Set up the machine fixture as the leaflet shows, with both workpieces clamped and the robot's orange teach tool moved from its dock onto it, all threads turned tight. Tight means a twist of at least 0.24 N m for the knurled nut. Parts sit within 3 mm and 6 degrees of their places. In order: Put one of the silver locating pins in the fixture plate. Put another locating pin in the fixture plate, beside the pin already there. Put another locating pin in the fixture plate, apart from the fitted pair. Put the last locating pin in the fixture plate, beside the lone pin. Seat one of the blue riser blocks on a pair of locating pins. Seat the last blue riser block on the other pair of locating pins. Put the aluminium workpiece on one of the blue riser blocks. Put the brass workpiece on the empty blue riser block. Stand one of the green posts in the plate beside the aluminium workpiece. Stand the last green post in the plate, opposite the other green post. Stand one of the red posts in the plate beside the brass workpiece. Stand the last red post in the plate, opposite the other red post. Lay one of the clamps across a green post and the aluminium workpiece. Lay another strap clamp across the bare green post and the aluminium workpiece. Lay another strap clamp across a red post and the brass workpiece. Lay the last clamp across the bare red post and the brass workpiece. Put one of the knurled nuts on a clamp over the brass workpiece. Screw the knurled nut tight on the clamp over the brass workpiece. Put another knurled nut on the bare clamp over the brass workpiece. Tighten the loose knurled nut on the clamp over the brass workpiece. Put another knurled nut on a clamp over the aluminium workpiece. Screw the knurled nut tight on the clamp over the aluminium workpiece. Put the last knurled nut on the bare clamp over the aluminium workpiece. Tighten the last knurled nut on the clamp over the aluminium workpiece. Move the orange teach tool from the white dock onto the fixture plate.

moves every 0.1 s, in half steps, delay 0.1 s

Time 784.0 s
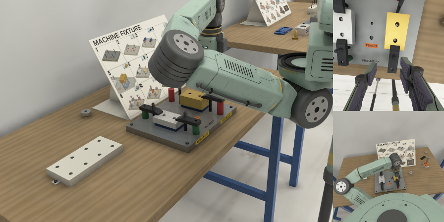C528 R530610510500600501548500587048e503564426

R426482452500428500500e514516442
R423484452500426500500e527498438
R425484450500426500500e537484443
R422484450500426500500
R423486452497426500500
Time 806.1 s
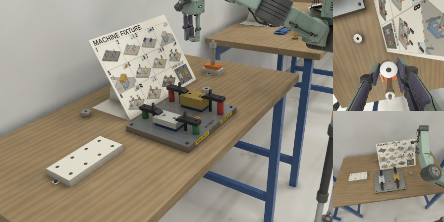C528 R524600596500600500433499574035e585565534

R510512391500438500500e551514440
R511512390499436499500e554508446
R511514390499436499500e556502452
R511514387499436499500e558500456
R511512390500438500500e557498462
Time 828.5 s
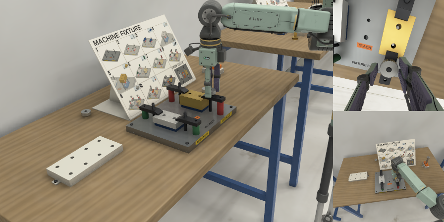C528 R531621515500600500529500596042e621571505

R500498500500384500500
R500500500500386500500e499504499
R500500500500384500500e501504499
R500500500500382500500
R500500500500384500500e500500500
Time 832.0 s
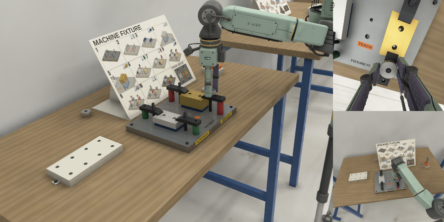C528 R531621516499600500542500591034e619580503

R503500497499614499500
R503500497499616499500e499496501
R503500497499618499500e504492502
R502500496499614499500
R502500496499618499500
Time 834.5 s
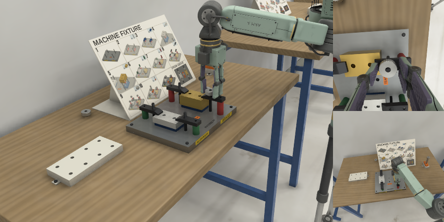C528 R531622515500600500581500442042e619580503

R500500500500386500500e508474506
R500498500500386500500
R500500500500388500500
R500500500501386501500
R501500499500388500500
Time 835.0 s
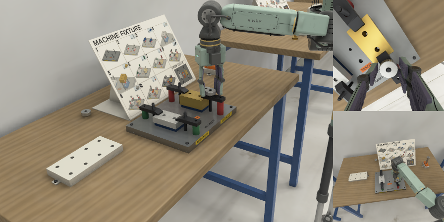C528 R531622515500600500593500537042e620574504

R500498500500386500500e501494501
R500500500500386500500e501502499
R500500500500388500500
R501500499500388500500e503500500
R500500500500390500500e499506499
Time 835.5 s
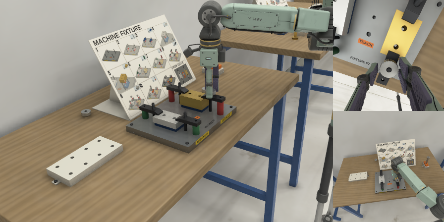C528 R531622515500600500517500599042e621571505

R500502500500386500500
R500500500500384500500e500500500
R500498500500386500500e500506497
R500500500500388500500
R500500500500386500500e499504499
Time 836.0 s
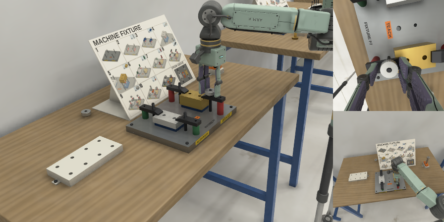C528 R531621515500600500425500567042e621572505

R500500500500386500500
R500500500500386500500e501498501
R500500500500388500500e499506499
R501500501500386500500
R500500500500388500500e501494501
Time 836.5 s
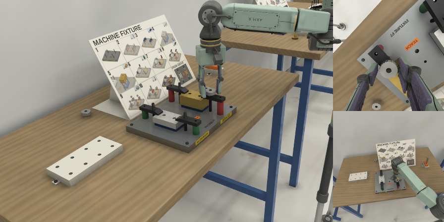C528 R531622515500600500404500472042e621572505

R500500500500394500500e497506497
R500500500500408500500
R500502500500442500500e499504499
R500500500
hold
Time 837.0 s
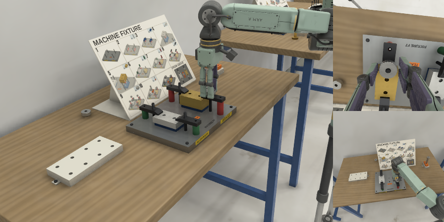C528 R532622515500600500449500414042e621572505

R500500500500500500460
R500500500500500500460
R500500500500500500460
R500500500500500500463
hold
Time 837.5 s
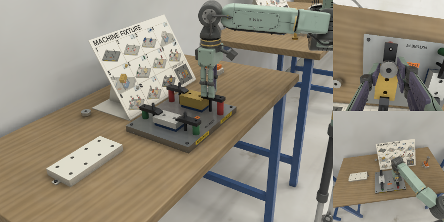C528 R532622516500600500449500414035e621572505

hold
R499500499500502500500
R499500499500528500500
R499500499500560500500
R499500499500590500500
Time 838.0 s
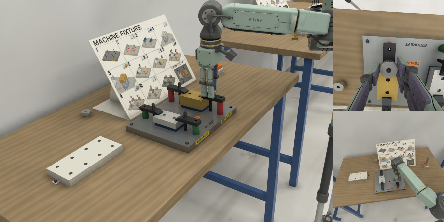C528 R532622515500600500439500421034e621572505

R499500499500606500500
R499500499500612500500
R500500500500614500500
R500500500500614500500
R500500500500612500500
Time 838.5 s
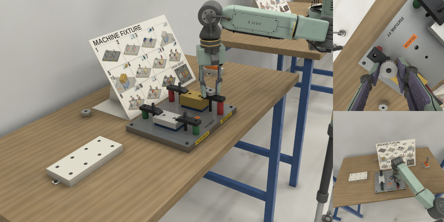C528 R531622515500600500401500514034e619578503

R500500500500612500500
R500500500500614500500e500502500
R501500501500614500500
R503500500500616500500
R503500500500612500500
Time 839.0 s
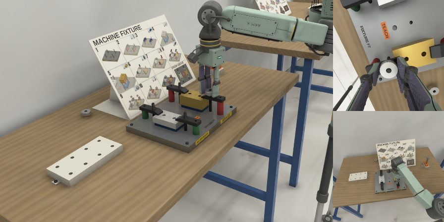C528 R531622515500600500450500587034e619580503

R503500500500612500500e501490501
R503500500499614499500e506484503
R503500500499614499500
R504500499499612499500
R504500499499612499500e501504499
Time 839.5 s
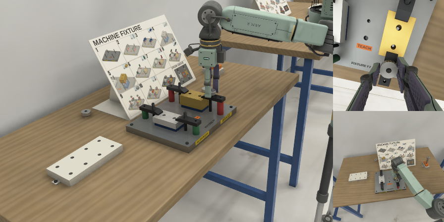C528 R531622516500600500556500583034e619581503

R503500497499614499500e503486503
R503500497499612499500
R503500497499614499500
R503500497499612501500e503506497
R503500497499614501500e504488502
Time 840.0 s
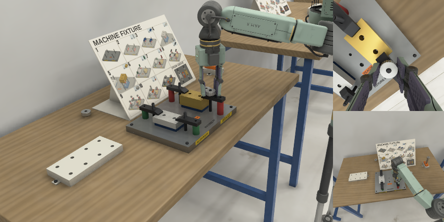C528 R531622516500600500600500507034e618581503

R502500496499614501500
R502500496499612499500
R502500496499614499500
R501500499500608500500e504488502
R500500497499592501500
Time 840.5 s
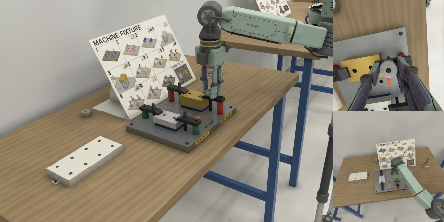C528 R531622516500600500559500419035e618582503

R503500497499570501500
R500500497500544500500
R500500497500526500500
R500500497500516500500
R500500497499510501500
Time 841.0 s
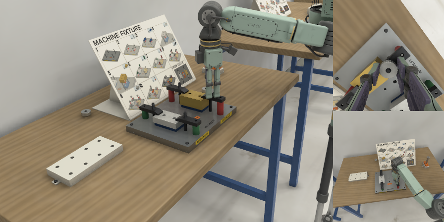C528 R532622516500600501517501401034e619581503

hold
hold
R499500499500502500510
R499500499500502500508
hold
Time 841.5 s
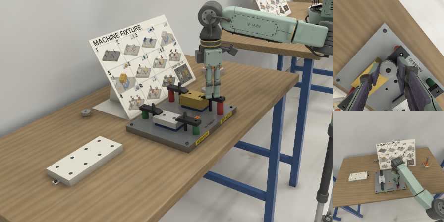C528 R531622515500600501514501401037e619581503

R500500500
R500496500
R500488500
R500474503497500500508
R501456504
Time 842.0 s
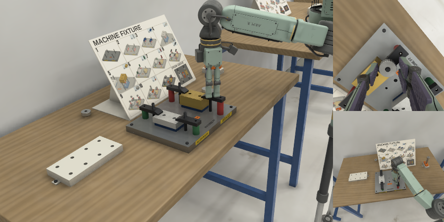C528 R531620515500600500514500401043e619580503

R503442514500498500500
R503438535500496500500
R507446562500494500500e491462517
R509464588500492500500e491466517
R510478603500490500500e488474517
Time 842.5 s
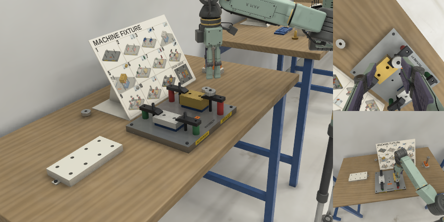C528 R533607525500600499517499401050e617573506

R512486613501490499500
R512488616501488499500e471490516
R512488613501488499500e467494518
R512488613503490500500e460498522
R512490613501490501500e453500526
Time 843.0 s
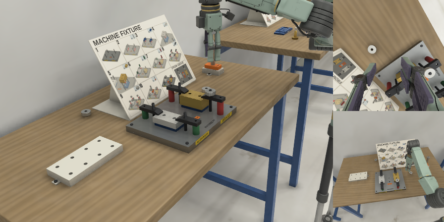C528 R536603554500600499527499404050e612568510

R510488615501488501500e450496531
R507488612501488501500e445494538
R503490616500488503500e437500547
R495490616498488504500e435496554
R489490613498488507500e435494562
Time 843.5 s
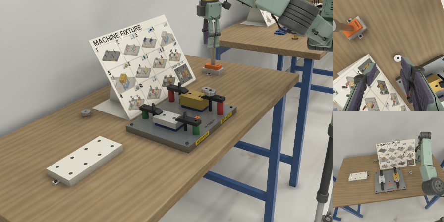C528 R538600584498600498537499407050e598567519

R485490611497488508500e440488568
R482492611497488508500e439492575
R476496608497488511500e440496579
R468504605495488513500e444496584
R453516595494488514500e453494587
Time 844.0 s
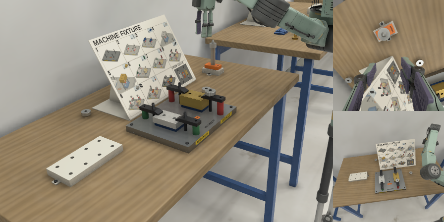C528 R533598612491599494547499412050e582565538

R437526585493486515500
R426534573491486517500
R418540567491488517500
R412546556491490517500
R408548543493492515500
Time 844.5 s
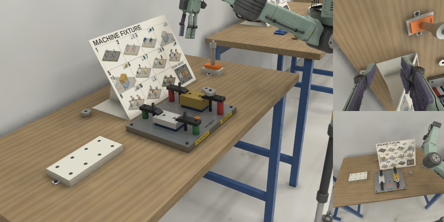C528 R513607635479596484558499418050e569565567

R403550529493494513500
R398552520494496511500
R398554512494496511500
R398554506494496511500
R408552497
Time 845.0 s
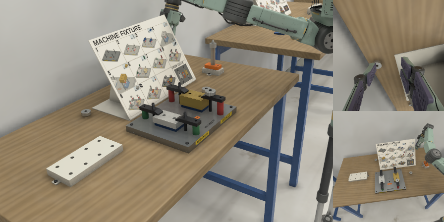C528 R491619640473593477562499421050e564572583

R422550488498498507500
R440544480
R455534479498500504500
R469522482
R482514490
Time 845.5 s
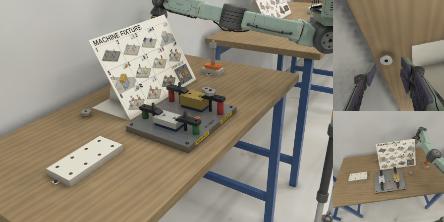C528 R474630638470592475563499422050e562582595

hold
R497502497
hold
hold
R496506498
R492512497
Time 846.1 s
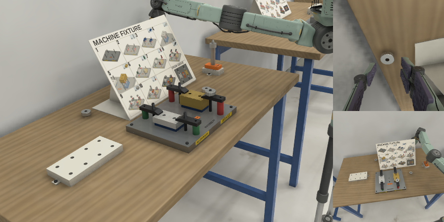C528 R473631637470592475563500422050e562583596

R489524497
R486530494500502500500
R487534493
R489532491500500500480
R492522494
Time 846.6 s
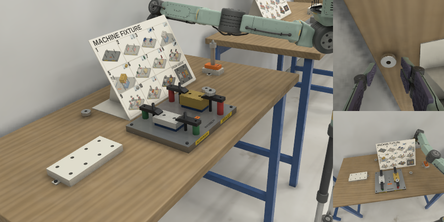C528 R470637636470592475562500422050e561587597

R496514498
R499506499
hold
hold
hold
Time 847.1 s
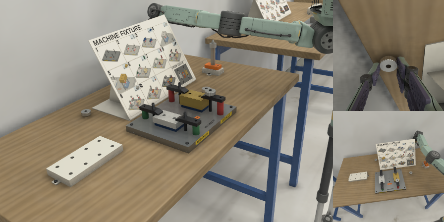C528 R469640635470592475563500422035e561588597

R500500500500500500495
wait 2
R501492501
R507484504
R524480513
R543482522
R562488530
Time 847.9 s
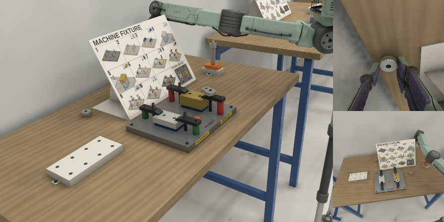C528 R472638637469592475562500422035e561587596

R574496537
R578500539
R577502540
R564508533
R548514524
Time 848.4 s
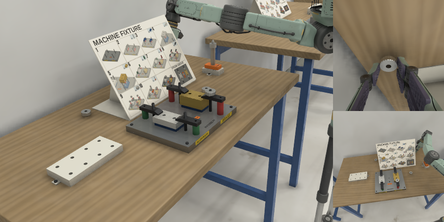C528 R492637646469592475562500422035e562581587

R528516515
R511516506
hold
R501504501
hold
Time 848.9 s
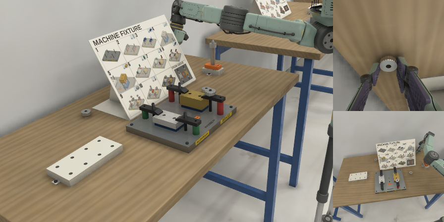C528 R496640648470592475563500422035e561582586

hold
R500500500
hold
R500500500500500500511
hold
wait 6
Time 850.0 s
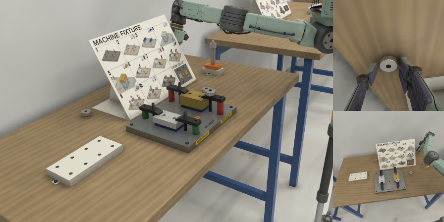C528 R496640648470592475563500422046e561582586

R500502500504500496500
R500502500510500487500
R499502499516500482500
R499502499517500478500
R500504500517500478500
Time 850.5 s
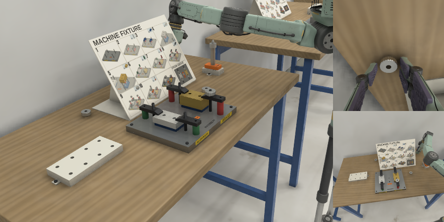C528 R496641648476595481562500422046e561583585

R500506500517500478500
R500506500519500479500
R500504500519500479500
R501504499515500483500
hold
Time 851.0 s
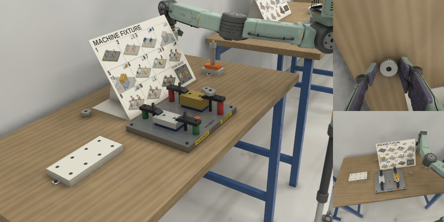C528 R496642648496600497562500422046e560588584

R500502500
hold
R500502500500500500485
hold
hold
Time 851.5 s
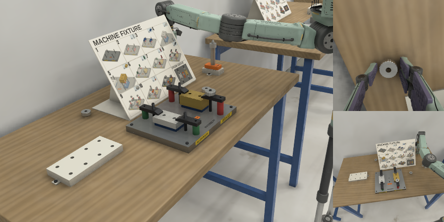C528 R496642648500600500562500422046e560589584

hold
hold
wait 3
R500490500
R501478499499498499500
R507460496499492499500
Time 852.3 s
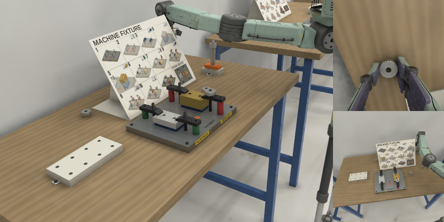C528 R496642648500600500562500422034e560589584

R516444493500486500500
R531428484500474500500
R546420476500460500500
R557418467500448500500
R563420465501442499500
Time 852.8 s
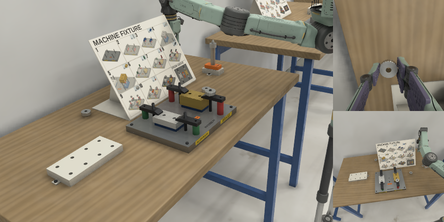C528 R502627645499600500576500435034e562581579

R566422462500438497500
R565426460500436497500
R559440452500434497500
R555452442500430497500
R554458435500424497500
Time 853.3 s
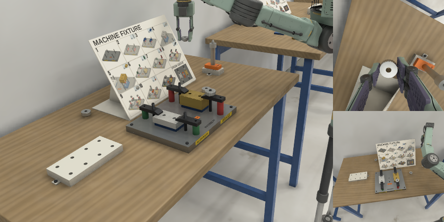C528 R518608635499600500599501484034e569568563

R552462430499422499500
R550468430499422499500e548472432
R547472428501420499500e540494432
R538476427501420499500e527518436
R529482426500418497500e524522441
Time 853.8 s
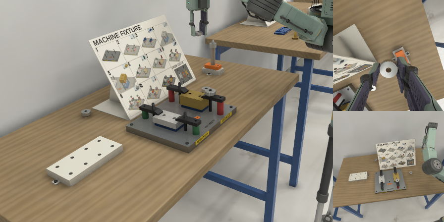C528 R531599618499600500586501550034e580561545

R513492427499418499500e525518448
R502500426499416499500e528512454
R493504426499418499500e526514458
R489506425500418500500e528512460
R489508428500420500500e531510462
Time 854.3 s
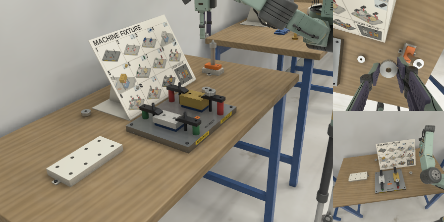C528 R534597598500600500529500596034e587565531

R489506425500418500500e533502465
R489506428500420500500e532500470
R488506426500418500500e528506471
R482510429500420500500e525504477
R476510432500422500500e523496484
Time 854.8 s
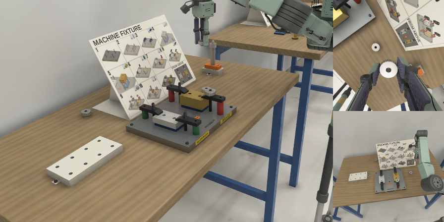C528 R531599579500600500458500591034e595567522

R469510433499420501500e513502488
R465512431499420501500e506506492
R460514433500420500500
R459514431500418500500
R459512434499420501500
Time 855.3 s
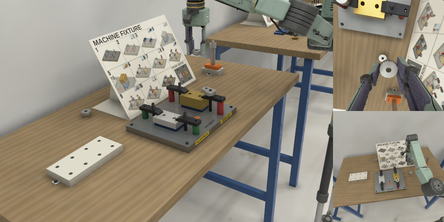C528 R523602561500600500408500540034e598568519

R460512433499420501500
R460512435499422501500e489506505
R459512434499420501500e483514505
R462518440500426500500
R467522446499434501500
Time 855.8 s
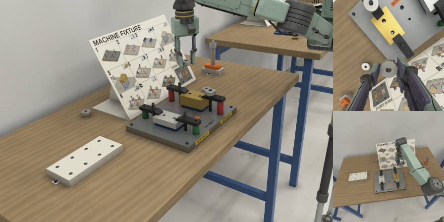C528 R511606542500600500407500463034e595569521

R475530460499452501500
R484536474499470501500
R492532486500482500500
R497522494
R499510499500498500500
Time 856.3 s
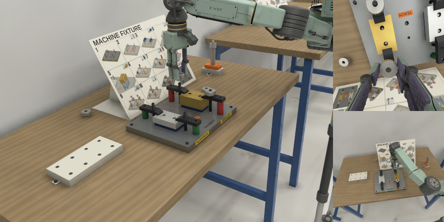C528 R507613534500600500424500435034e594572521

hold
hold
hold
R501500501
R501504501
R501508501
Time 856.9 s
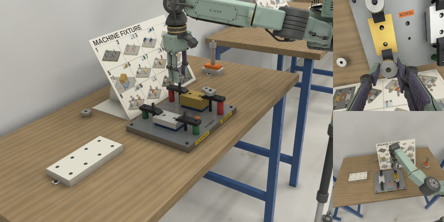C528 R507615534500600500425500434034e594572520

R500510500
R500510500
R500508500
R500508500
R500510500
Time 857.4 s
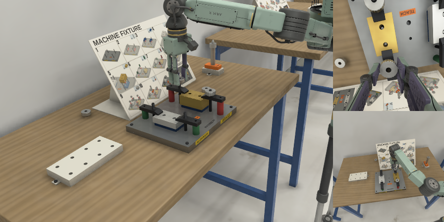C528 R507618534500600500425500434034e594574520

R500510500
R500508500
R500508500
R500510500
R500508500
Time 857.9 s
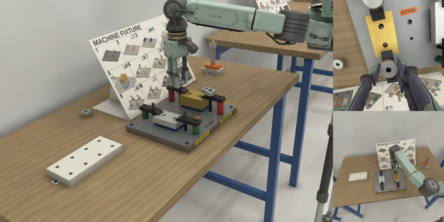C528 R507620534500600500425500434034e594574519

hold
R500500500
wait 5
R501500501500534500500
R501500501500570500500
R501500501500598500500
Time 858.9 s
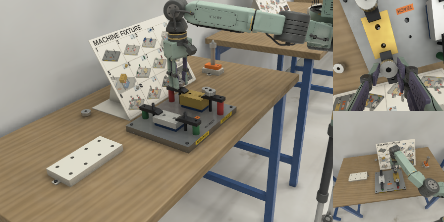C528 R507620534500600500415500447034e594575519

R501500501500608500500
R500500500500614500500
R500500500500618500500
R500500500500618500500
R501500501500618500500
